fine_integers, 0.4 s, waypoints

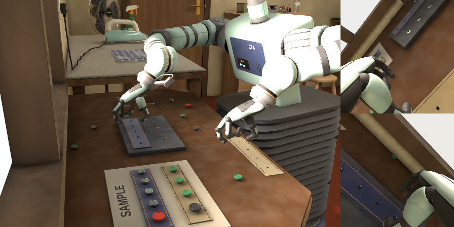R 641 115 48, 3 8 -100, 99 -17 1, 34, tips 12 8 93, 13 71 94, 6 37 60. L 449 358 51, 0 0 -100, -97 23 0, 35, tips 13 -7 93, 12 -72 94, 5 -37 62. Base. Camera 926 990 406, -40 -85 -34, -91 42 0
64091,11497,4828,-23646,-20015,-1081,3381,1225,756,9281,1250,7121,9359,561,3673,6035,44876,35781,5148,-19436,24636,22,3471,1259,-689,9338,1245,-7179,9381,527,-3661,6199,0,0,0

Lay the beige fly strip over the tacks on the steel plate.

66020,2898,6338,-23113,-20919,-671,3386,1230,744,9286,1219,7176,9390,560,3614,6254,40608,37271,3970,-20327,23914,50,3522,1258,-687,9340,1247,-7197,9384,528,-3667,6177,-15,13,2
